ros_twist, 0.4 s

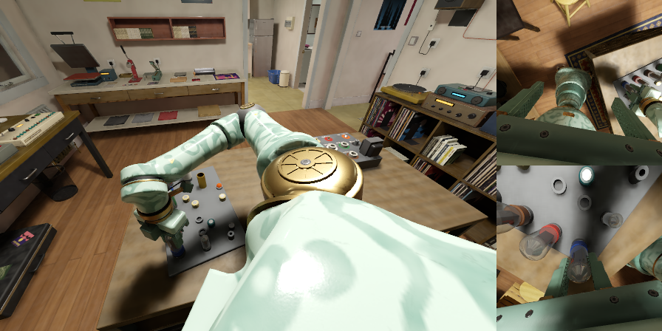R 345 -252 89, 0 0 -100, -100 6 0, 31. L 410 13 376, 0 0 -100, 0 -100 0, 110. Base. Head -72 39. Camera 74 -73 547, 24 -74 -63, -95 -31 0

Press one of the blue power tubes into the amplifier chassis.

right_twist: {linear: {x: -0.006, y: -0.025, z: 0.182}, angular: {x: 0.00, y: 0.00, z: 0.00}}
right_gripper: {position: 0.021}
left_twist: {linear: {x: 0.000, y: 0.000, z: 0.000}, angular: {x: 0.00, y: 0.00, z: 0.00}}
left_gripper: {position: 0.110}
cmd_vel: {linear: {x: 0.000, y: 0.000}, angular: {z: 0.000}}
head: {pan: 0.00, tilt: 0.00}
